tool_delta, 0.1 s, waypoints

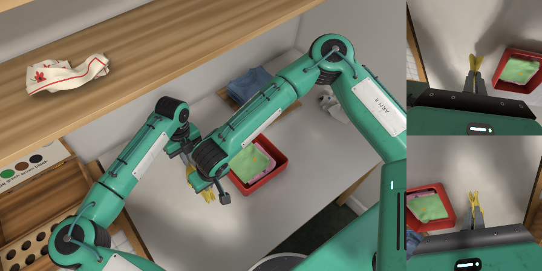R -38 785 370, -8 99 11, -82 0 -57, 4. L -100 767 451, 9 98 -15, 82 1 57, 6. Base. Camera 938, -5 81 58, 100 7 0

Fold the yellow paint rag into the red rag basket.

R498486501499499499497 L502515500500502499502 B500500500
